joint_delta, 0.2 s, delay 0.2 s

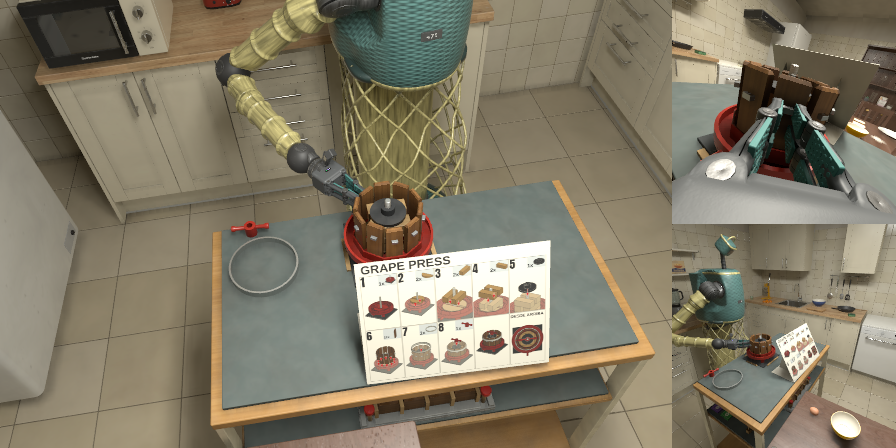R joints 140 142 10 133 -59 -11 -85, 497 -299 1000, 87 50 -1, 50 -87 -1, 15. Torso joints 815. Base. Camera 1507 -527 2110, -64 10 -76, 24 97 -8

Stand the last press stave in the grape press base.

R500499501500500500501514 B500500500
